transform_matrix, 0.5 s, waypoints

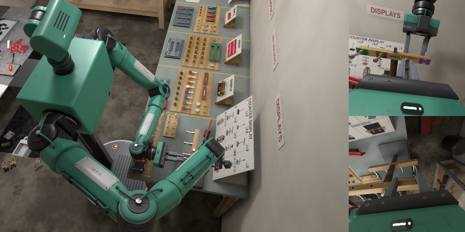R 584 -148 284, -21 0 -98, 1 -100 0, 50. L 511 -119 279, 100 -1 1, -1 -100 -1, 9. Base. Camera 538 -515 1299, -8 51 -85, 99 17 1
right matrix: 0.978 0.010 -0.208 0.584 0.010 -1.000 0.001 -0.148 -0.208 -0.003 -0.978 0.284; gripper: 0.050
left matrix: -0.010 -0.014 1.000 0.511 -0.006 -1.000 -0.014 -0.119 1.000 -0.006 0.010 0.279; gripper: 0.009
base: 0.000 0.000 0.000

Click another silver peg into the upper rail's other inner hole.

left matrix: 0.065 -0.050 0.997 0.511 -0.007 -0.999 -0.049 -0.120 0.998 -0.004 -0.065 0.278; gripper: 0.000
